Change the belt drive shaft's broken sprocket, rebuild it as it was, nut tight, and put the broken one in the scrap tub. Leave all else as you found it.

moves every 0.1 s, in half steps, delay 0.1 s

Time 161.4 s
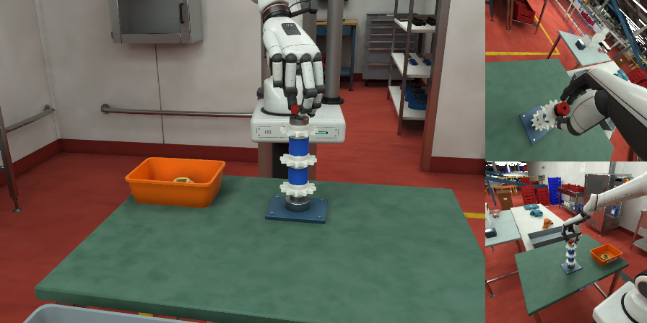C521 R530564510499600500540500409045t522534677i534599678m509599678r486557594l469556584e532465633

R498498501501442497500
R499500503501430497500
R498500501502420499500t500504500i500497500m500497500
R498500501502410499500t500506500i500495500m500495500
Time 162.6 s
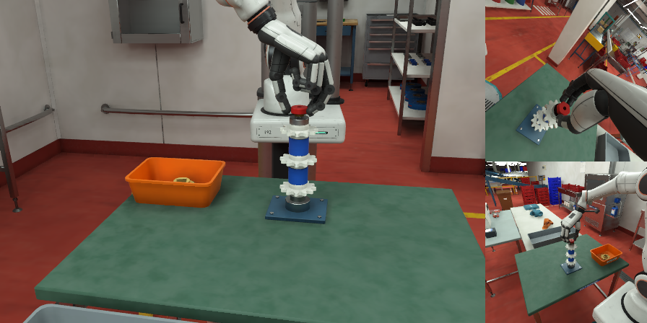C521 R530564510500600499599500489032t521539677i533593678m509592678r486557592l470556583e523471603

R501498502500578500500i498484495m499485494r500500496l501501497
R501496504498590501500r500500496l501501497
R501496504496584501500r500501496l500501497
R501496502496578501500r500501496l500500497
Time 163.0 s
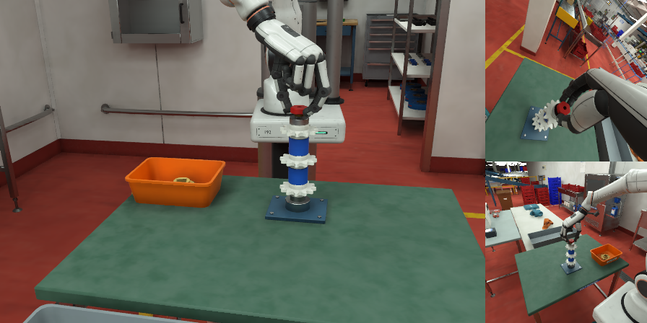C521 R530564510501600501588500453031t521540676i534592678m508592677r486557588l470557578e527467616

R501496502496564501500r500501496l500501497
R501496502497554503500
R501496502499548503500r499501497l500501497
R501496502499548503500
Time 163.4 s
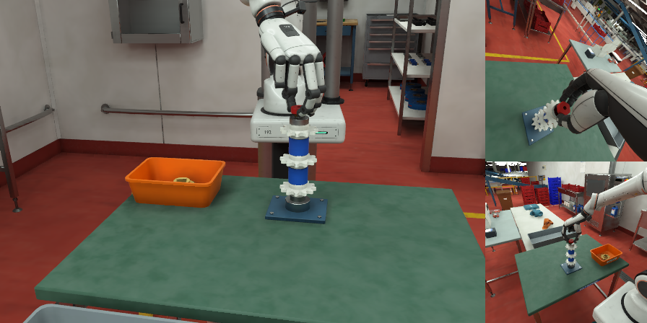C521 R530564510501600501547500412031t521540676i534592678m508592677r486558582l470559574e532465630

R499496503499546503500
R501496502498540501500r500502499
R501496502498536501500
R500496500499536503500
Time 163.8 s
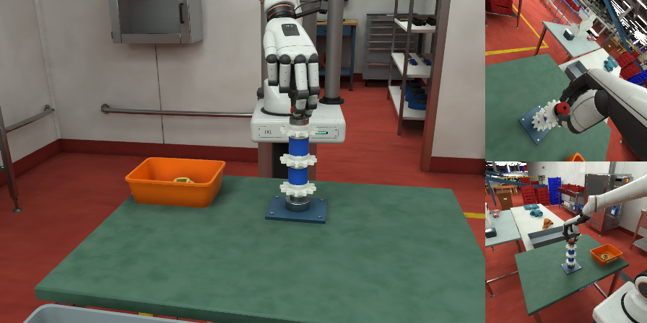C521 R530564510501600501514500401031t521540676i534592678m508592677r486559580l469559572e533465638

R500496500499538503500
R500496500501538502500
R500496500501538502500
R500496500501540502500
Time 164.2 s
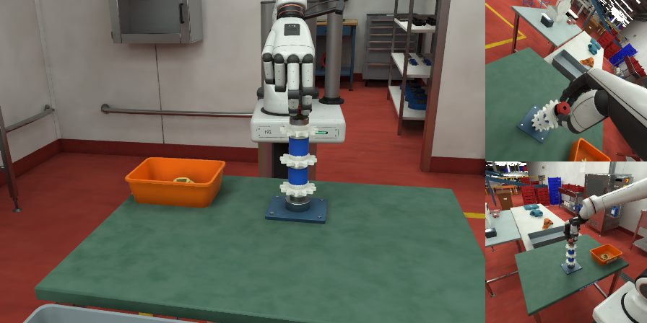C521 R530564510501600500489500401031t521540676i534592678m508592677r486560580l469559572e533465640

R501496502499542503500
R500496500501542502500
R500496500501542502500
R500496500501556502500
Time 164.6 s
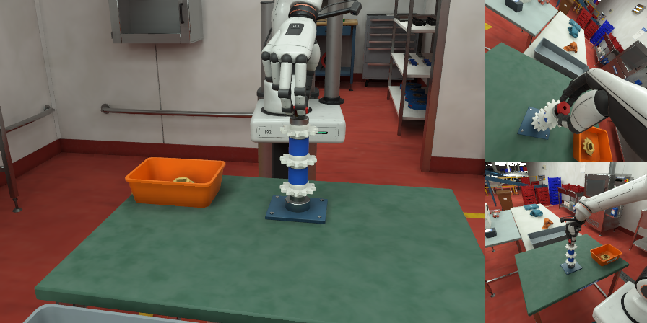C521 R530564510501600500456500410031t521540676i534592678m508592677r486560580l469559572e532465639

R500496500501576502500
R500496500501588502500
R498496501501594502500
R498496501503598501500
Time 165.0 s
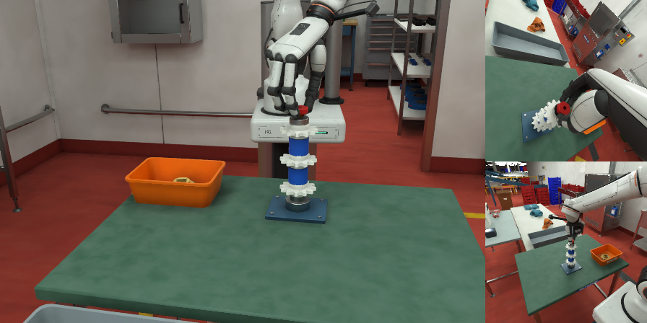C521 R530564510501600499416500445031t521540676i534592678m508592677r486560580l469559572e534465628

R498498501503602501500
R498498501502606499500
R496498501502608499500
R496498501504608499500
